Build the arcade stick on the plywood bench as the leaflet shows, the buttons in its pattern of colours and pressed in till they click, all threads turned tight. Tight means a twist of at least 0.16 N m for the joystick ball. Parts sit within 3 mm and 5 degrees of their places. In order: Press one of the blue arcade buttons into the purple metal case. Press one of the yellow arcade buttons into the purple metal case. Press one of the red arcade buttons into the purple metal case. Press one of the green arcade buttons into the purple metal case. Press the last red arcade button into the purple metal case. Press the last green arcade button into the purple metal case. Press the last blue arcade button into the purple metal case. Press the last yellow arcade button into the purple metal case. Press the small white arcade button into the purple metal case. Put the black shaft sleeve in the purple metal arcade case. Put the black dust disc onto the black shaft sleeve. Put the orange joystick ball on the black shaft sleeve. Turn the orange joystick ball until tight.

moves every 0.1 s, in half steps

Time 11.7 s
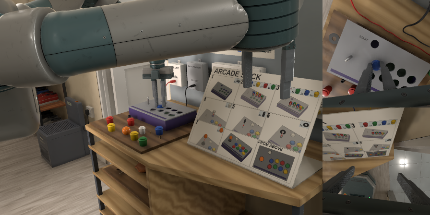C517 R560558450500600499540500408128e531504371 L489607590499600499595501470022e426482581

hold
hold
hold
hold
L497492499502500499510
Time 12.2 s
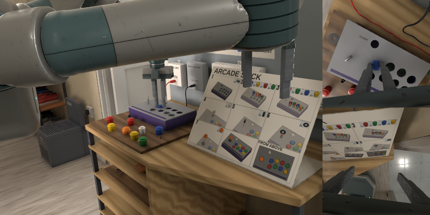C517 R560558450500600500540500408128e531504371 L489607590499600500595501470022e426482581

L497492499502500499507
hold
hold
R499500498 L499486498
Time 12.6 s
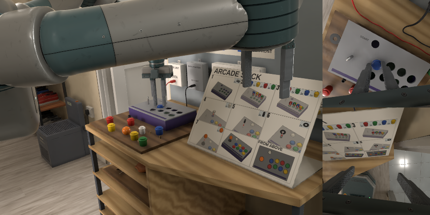C517 R560558450500600500540500408128e531504371 L489606590500600500595500470029e426481581

L499462498
L489434493
L470410485e446458510
L446404474e423450514
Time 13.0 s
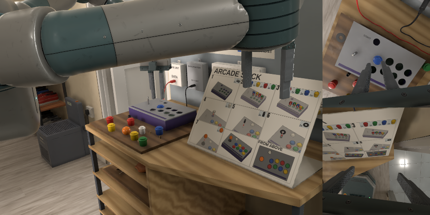C517 R560558450500600500540500408128e531504371 L486595588500600500596500470029e421475581

L425410462
L428434463
L451462475
L477484488
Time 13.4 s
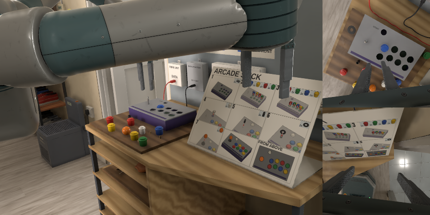C517 R560558450500600500540500408128e531504371 L476585584500600501595500470029e407467583

hold
hold
hold
hold
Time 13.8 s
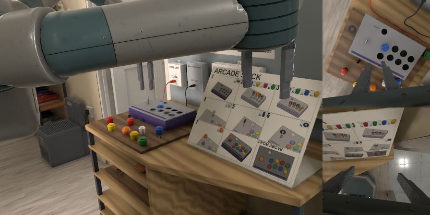C517 R560558450500600500540500408128e531504371 L476585584500600500595500470029e407466583

L496496498
L496494500
L493492504
L487490510500498500500
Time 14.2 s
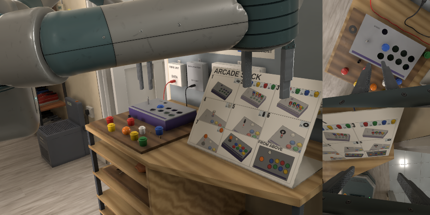C517 R560558450500600500540500408128e531504371 L476584584500600500595500470029e406466583

L483486514503496501500
L477484520503494501500
L475480524504494500500
L469478527504494500500e477488500
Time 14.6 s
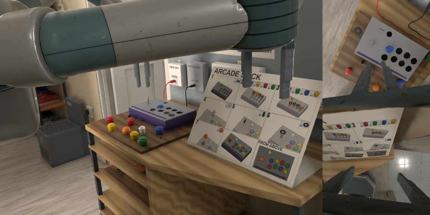C517 R560558450500600500540500408128e531504371 L472582588500600502596501473029e403465583

L464474530504494500500e472486500
L459472533503492501500e468486500
L456472535503490501500e462486501
L452472537503490501500e457488502
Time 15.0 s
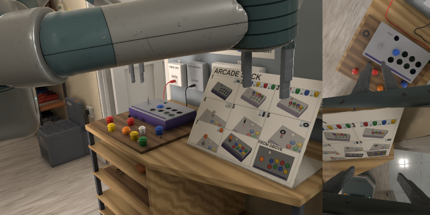C517 R560558450500600500540500408128e531504371 L466578593500600503598501478029e396462583

L448470537504490500500e453488502
L442470536504488500500e448488502
L437470534502488499500e444490502
L434472534502486499500
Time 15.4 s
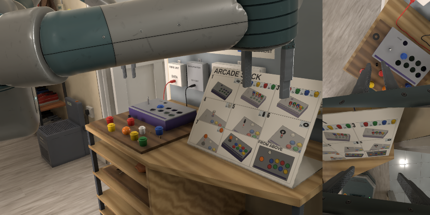C517 R560558450500600500540500408128e531504371 L456573600500600505599501484029e386460584

L430474531500486500500
L428476528500486500500
L426480524500488500500
L426484520499488498500
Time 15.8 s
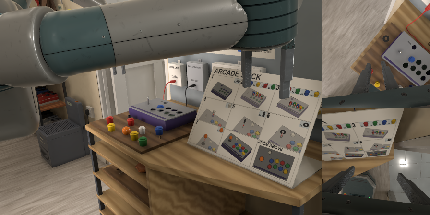C517 R560558450500600500540500408128e531504371 L444570605501600505600500492029e373460584

L426490515497488499500
L425494511496488500500
L427498505496488500500
L428504500494490501500
